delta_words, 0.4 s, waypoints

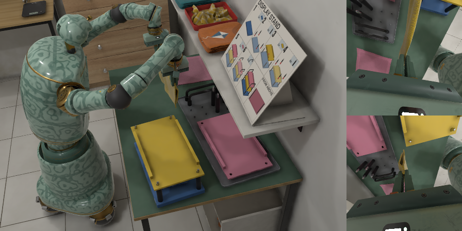R -60 956 1257, -6 98 17, -95 0 -31, 5. L -127 954 1451, 6 99 -16, -95 1 -32, 4. Base. Camera 1237, -5 67 74, 100 7 0

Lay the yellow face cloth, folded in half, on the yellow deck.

R right 5 up 1 near 8 tipaway 0 close 5 L right 5 up 1 near 9 ccw 1 close 3 B500500500
